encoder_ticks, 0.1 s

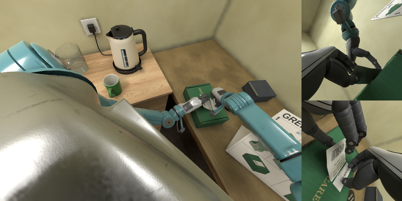R joints 60 7 -85 64 30 -42 19, 560 28 94, 27 -17 -95, 63 78 4, 31, tips 16 25 124, 21 71 126, 4 70 125. L joints 12 18 -51 77 60 43 -48, 499 76 121, 90 -17 -40, -36 23 -91, 15, tips 14 -31 124, 21 -61 125, 4 -61 125. Torso joints 417. Base. Head 45 60. Camera 82 47 657, 36 36 -86, 71 -71 0
2736,2126,1081,2777,2390,1568,2261,31,16,25,124,21,71,126,4,70,125,2184,2254,1470,2921,2736,2540,1507,15,14,-31,124,21,-61,125,4,-61,125,417,0,0,2048,2559,2727

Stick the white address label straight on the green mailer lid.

2733,2122,1076,2762,2396,1570,2254,33,16,23,125,22,69,126,4,70,125,2185,2253,1470,2919,2736,2539,1508,14,13,-32,124,21,-61,125,5,-61,125,417,0,0,2048,2558,2726
